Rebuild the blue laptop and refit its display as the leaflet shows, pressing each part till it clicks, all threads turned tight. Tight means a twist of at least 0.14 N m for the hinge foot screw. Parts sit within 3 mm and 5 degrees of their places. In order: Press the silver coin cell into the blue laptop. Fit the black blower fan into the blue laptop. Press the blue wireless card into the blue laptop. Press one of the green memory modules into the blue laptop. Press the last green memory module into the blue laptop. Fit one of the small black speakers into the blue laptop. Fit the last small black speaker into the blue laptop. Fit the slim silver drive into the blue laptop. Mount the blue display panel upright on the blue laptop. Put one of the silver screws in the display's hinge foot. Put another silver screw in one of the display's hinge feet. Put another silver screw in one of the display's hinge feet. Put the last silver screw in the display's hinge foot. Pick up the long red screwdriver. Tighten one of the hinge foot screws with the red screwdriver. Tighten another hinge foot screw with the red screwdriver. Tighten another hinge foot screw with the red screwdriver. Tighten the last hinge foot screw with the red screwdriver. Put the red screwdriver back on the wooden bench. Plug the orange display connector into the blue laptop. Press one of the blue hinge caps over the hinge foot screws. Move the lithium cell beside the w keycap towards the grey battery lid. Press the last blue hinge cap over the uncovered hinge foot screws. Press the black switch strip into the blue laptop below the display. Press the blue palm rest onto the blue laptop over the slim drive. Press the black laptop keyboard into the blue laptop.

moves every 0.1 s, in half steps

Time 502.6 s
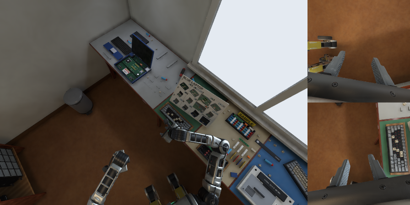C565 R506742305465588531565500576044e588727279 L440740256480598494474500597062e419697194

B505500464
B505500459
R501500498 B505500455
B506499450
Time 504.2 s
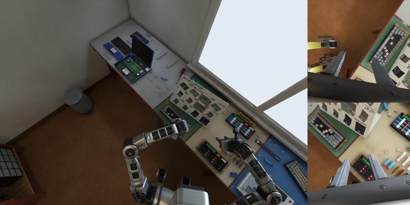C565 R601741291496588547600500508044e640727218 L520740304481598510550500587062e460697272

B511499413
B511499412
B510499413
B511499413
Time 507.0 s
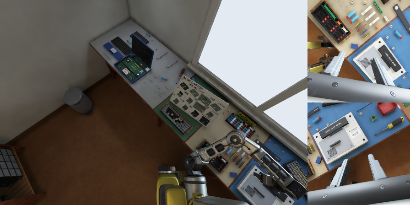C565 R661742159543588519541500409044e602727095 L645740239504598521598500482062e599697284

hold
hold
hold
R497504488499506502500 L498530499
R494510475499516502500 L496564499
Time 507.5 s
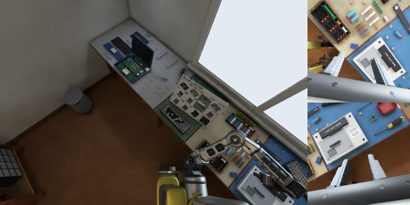C565 R661742159543588519541500409044e602727095 L645741240504598521598500482062e599698285

R492518458499526504500 L493592499500498500500
R488524442499534507500 L491606498
R484532421498546509500 L490616497500498500500e520532511
R479538404498556512500 L490616497e521532506
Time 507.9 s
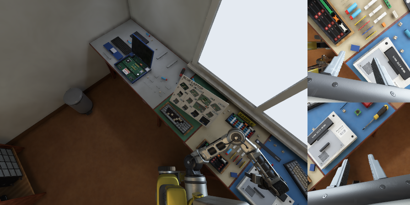C565 R658747146542591507515500401044e597729090 L643765239504598521599500483062e603705288

R476540396498564512500 L491614495499498502500e524536502
R474542392501566511500 L491614495e527540498
R472544391503566512500 L493610497500498500500e527540496
R471544392503568512500 L493602497e526540493
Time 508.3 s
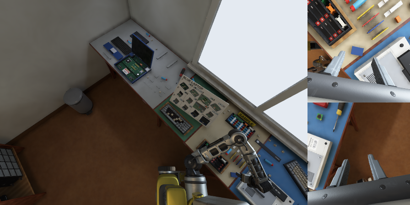C565 R653756123532594489468500405044e588733082 L641789238503598521599501485062e609713288

R472542394504568511500 L494582498e521532493
R471542395507566511500 L496558499498498499500
R471544395508566509500 L496530499
R471544395509568507500 L498510499
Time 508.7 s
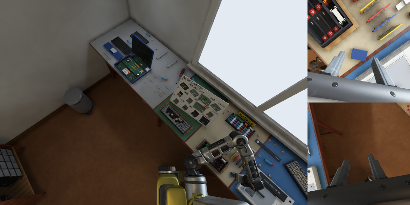C565 R648764103519596482430500428044e579738077 L640802238503598521599500486062e612719287

R471544398509568507500
R471542398511566506500
R473542399510566503500
R473542399510566503500
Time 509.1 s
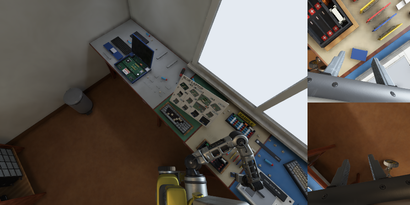C565 R642773081505598483404500471044e571742074 L640803238503598521599500486062e612719287

R475542400512566502500
R477542400511566499500
R478540403510564497500
R478538409510560497500
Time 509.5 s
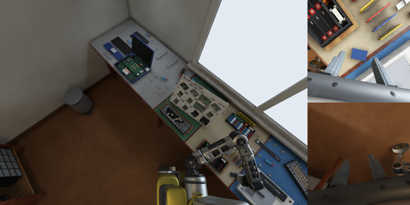C565 R636784057498600493403500526044e568744073 L640802238503598521599500486062e612719287

R481534421508554496500e500500500
R485528432505544497500e504498501
R490520448504534495500e506498502
R493516464502524497500
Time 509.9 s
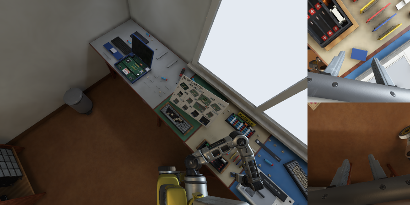C565 R632790042499600499418499557044e568744073 L640802238503598521599500486062e612718287

R496510473501516498500
R498508480501512498500
hold
hold
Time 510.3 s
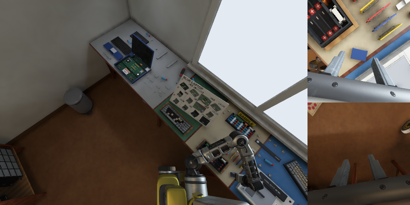C565 R632792038500600500423499564044e570744073 L640802238503598521599500486062e612718287

R500500500
R498500499500502500500
hold
hold
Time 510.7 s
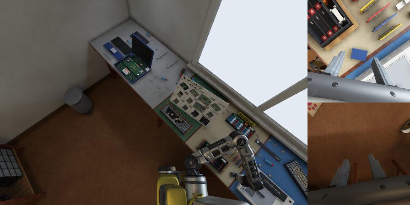C565 R632792037500600500424500565044e570744073 L640802238503598521599500486062e612718287

L504524495
L506546489
L505552491
L502544497
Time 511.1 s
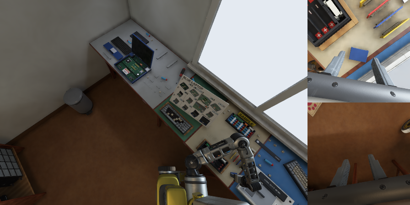C565 R632792037500600500424499565044e570744073 L641809237503598521599500486062e615722284

L501534498
L501522498
L500510500
hold
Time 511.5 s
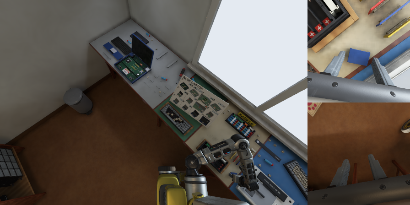C565 R632792038500600500424499565044e570744073 L641815236503598521599500486062e617725283

hold
L500500500499500502460
L500500500499500502460
L500500500500500500460
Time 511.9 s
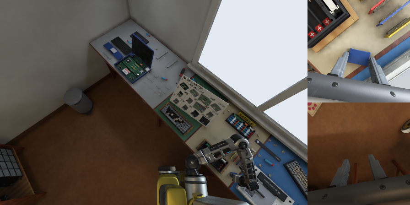C565 R632792038500600500424499565044e570744073 L641815236502598520599501486046e616726283

L500500500500500500490
L500500500500500500490
L500500500500500500490
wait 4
L500486500
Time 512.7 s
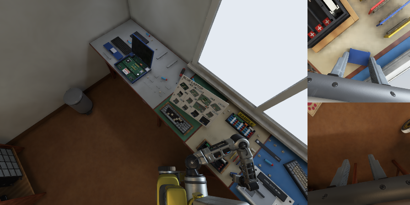C565 R632792038500600500424499565044e570744073 L641815236503598520599500486046e616726283

L500468500
L500446500
L500430500e481462508
L502420504e477458510
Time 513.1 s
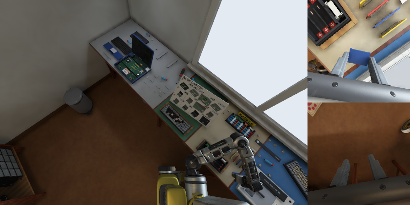C565 R632792038500600500424499565044e570744073 L641805236503598520599500485046e614720285

L501414508e474460513
L500412513
L500412513
L501426511
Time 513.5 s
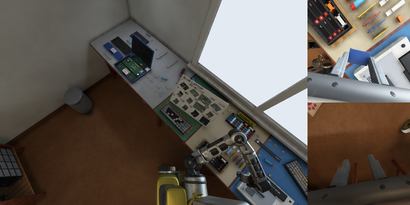C565 R632792038500600500424499565044e570745073 L641788238503598520599500485046e608712289

L501446508
L501472506
hold
hold
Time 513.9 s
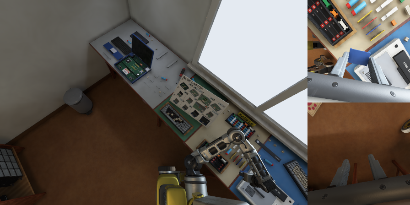C565 R632792038500600500424499565044e570745073 L641778240502598520599500485046e606710290

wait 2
L500500500
B500500505
B500500513
B500500523
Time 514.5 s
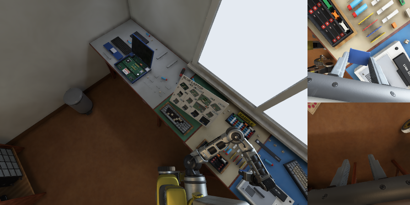C565 R634792039500600500423499564044e572745074 L641778241502598520599500487046e604710291

R503500502 B500500533
L499500502 B500500542
B500500550
B501500558
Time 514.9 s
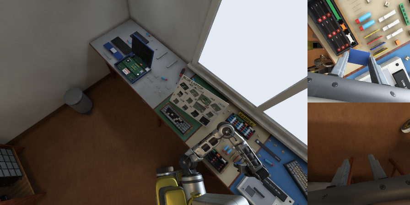C565 R653792052500600500416499554044e587745079 L635778254500598520600500499046e593710299

R502500501498498499500 B501500564
B500500570
R500498500500500500500 L499500502 B500500574
R500498500 L499500502 B500500578
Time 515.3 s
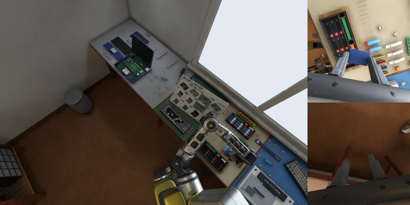C565 R685792083500600500405500533044e611745092 L620778275495598520597500522046e572710308

R502500501 B500500581
B500500582
B501500582
B501500581
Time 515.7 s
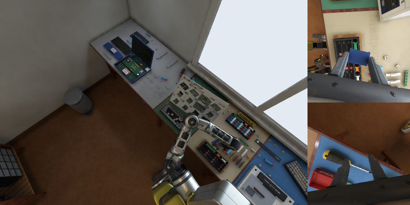C565 R709792123500600500400500509044e635745113 L600778293490598518589500545046e545710313

B500500578
B500500575
B500500570
B501500565
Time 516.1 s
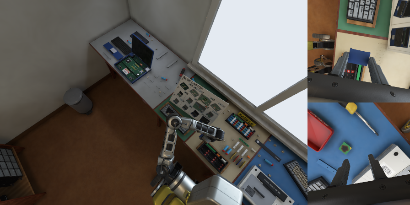C565 R722792162500600500401500487044e653745137 L578779305487598515577500564046e519710312

B500500558
B500500551
R500500497 B500500543
R500500497 B501500534
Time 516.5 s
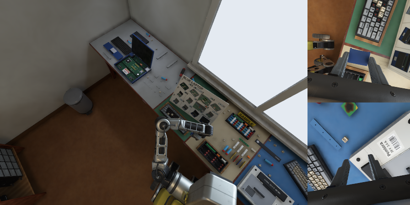C565 R726792189500600500404500472044e661745156 L563779309485598513567500574046e502710308

L503500500 B500500524
R500500497 B500500515
R501500496 B500500507
B503500511
